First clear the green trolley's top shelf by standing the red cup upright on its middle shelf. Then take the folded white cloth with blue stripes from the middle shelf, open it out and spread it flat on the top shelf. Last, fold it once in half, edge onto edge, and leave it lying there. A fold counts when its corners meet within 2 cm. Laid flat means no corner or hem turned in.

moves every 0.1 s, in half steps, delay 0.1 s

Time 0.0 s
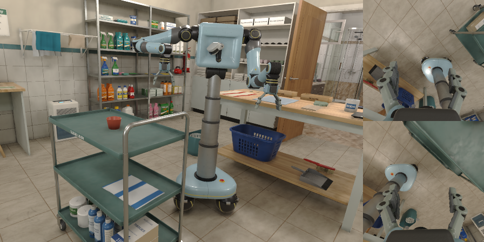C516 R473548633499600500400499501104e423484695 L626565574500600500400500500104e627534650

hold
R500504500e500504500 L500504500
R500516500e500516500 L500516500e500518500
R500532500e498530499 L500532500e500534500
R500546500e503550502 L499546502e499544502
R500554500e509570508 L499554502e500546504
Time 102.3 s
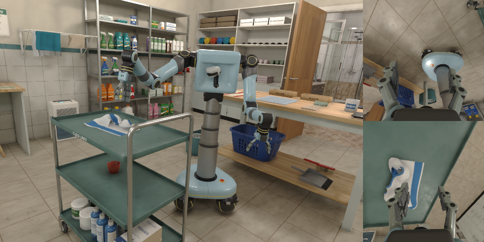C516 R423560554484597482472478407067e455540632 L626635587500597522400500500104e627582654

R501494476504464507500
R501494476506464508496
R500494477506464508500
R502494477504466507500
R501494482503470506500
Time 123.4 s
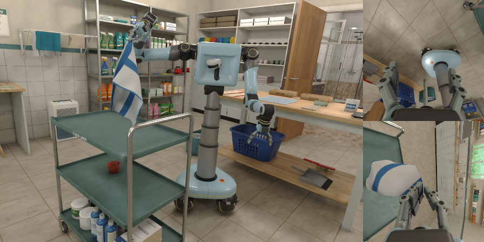C516 R435484579469559425457421456003e423503674 L626622587499598522400499500104e627568654

R600502503498460493500
R600502503500460494500
R600502503500460494500
R601506506498460493500
R599508513500462492500
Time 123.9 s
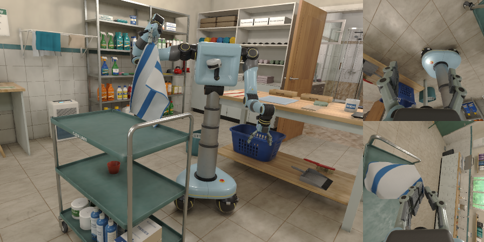C516 R459485580496559420470423444003e424505671 L626622586499598522400499500104e627568654

R596508518501462493500
R596512518501460493500
R595516523501460493500 L500500500
R594516530501462493500
R591518533501462493500
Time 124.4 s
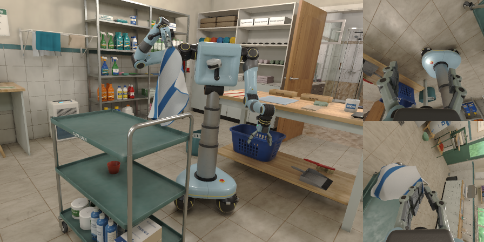C516 R488490585531559425488425435003e429514662 L626622586499598522400499500104e627568654

R588522530503462491500
R575532529503464491500
R563546527504468493500
R543566528513482498500
R526584525521498504500
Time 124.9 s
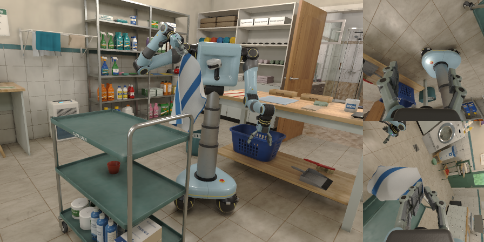C516 R508500593555559441504427432003e434525660 L626622587499598522400499500104e627568654

R512594520523506505500
R502596518523506505500
R495596520523506505500
R493596521523506505500
R490596521523506505500
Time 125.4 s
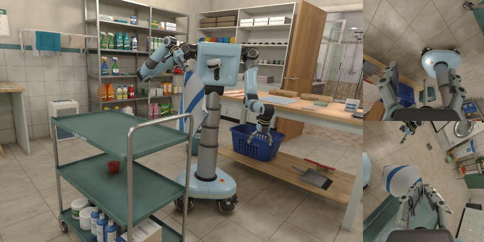C516 R510526598550572452504443418003e438538668 L626622587499598522400499500104e627568654

R488594521521510507500
R482590521523518505500
R479586522521526504500
R475584523521532504500
R473584524521532504500
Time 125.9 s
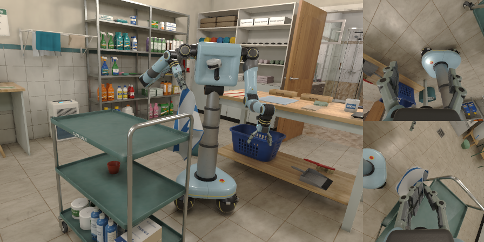C516 R506551603540583461491461408003e441547680 L626622586499598522400499500104e627568654

R471584524521532504500
R472580523520530503500
R476568522517526503500
R483552517514520503500
R490528510509512503500
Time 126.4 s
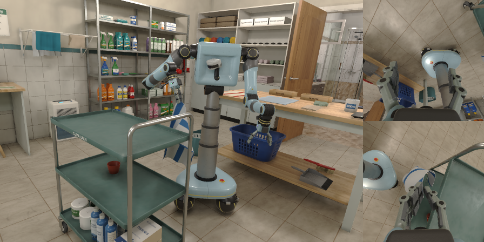C516 R499573610528590467467477409003e446553692 L626622587499598522400499500104e627568654

R497508503
hold
hold
hold
hold
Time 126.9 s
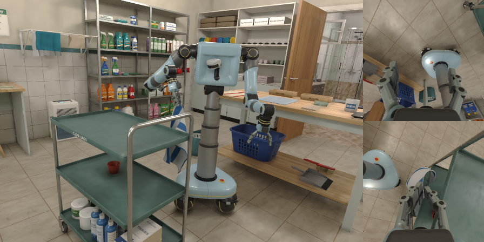C516 R498575610526591468464479409003e447554692 L626622587499598522400499500104e627568654

hold
hold
hold
hold
hold
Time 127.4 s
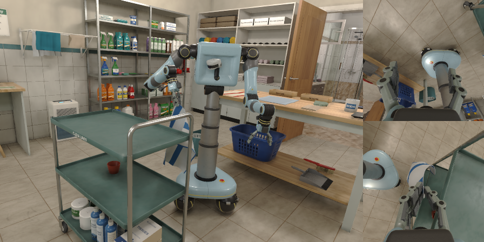C516 R498575610526591468464479409003e447554692 L626622587499598522400499500104e627568654

hold
hold
hold
hold
hold
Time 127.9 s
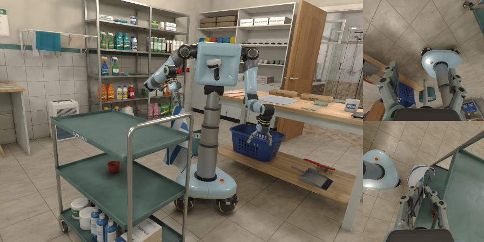C516 R498575610526591468464479409003e447554692 L626622587499598522400499500104e627568654

hold
hold
hold
hold
hold
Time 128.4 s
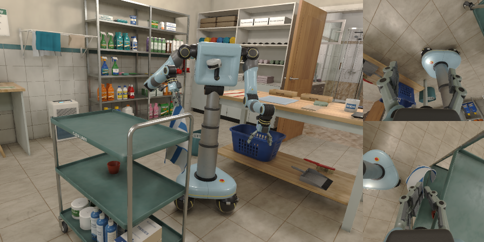C516 R498575610526591468464479409003e447554692 L626622587499598522400499500104e627568654

hold
hold
hold
hold
hold
